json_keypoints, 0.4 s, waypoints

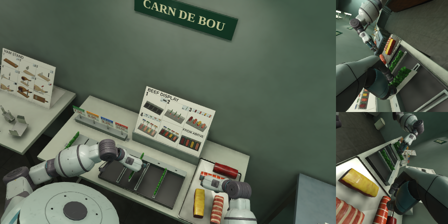R 682 -302 145, 50 2 -87, -5 100 0, 22, tips 21 37 153, 30 79 155, 6 79 154. L 610 100 125, 50 3 -86, -5 100 0, 3, tips 21 -44 153, 30 -67 155, 6 -69 154. Base. Camera -109 -258 1492, 63 20 -75, 41 -90 11
{"right": {"points": [622.3, -305.0, 248.5, 683.3, -322.9, 144.6, 681.2, -281.2, 144.6], "thumb": [20.9, 36.7, 153.2], "index": [29.9, 78.8, 154.9], "middle": [6.2, 78.8, 154.1]}, "left": {"points": [549.6, 96.5, 228.7, 609.2, 111.5, 125.0, 610.3, 88.2, 124.9], "thumb": [21.3, -44.3, 153.2], "index": [30.2, -67.0, 155.2], "middle": [5.8, -69.1, 154.3]}, "base": [0.0, 0.0, 0.000]}

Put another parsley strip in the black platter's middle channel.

{"right": {"points": [622.2, -305.2, 248.7, 683.3, -322.8, 144.8, 681.1, -281.2, 144.9], "thumb": [20.9, 36.8, 153.2], "index": [29.9, 78.9, 154.9], "middle": [6.2, 78.9, 154.1]}, "left": {"points": [550.2, 59.8, 200.3, 610.1, 72.8, 96.6, 611.0, 52.9, 96.6], "thumb": [23.3, -57.2, 149.2], "index": [29.1, -57.4, 152.1], "middle": [5.8, -65.8, 152.8]}, "base": [0.0, -0.1, 0.000]}
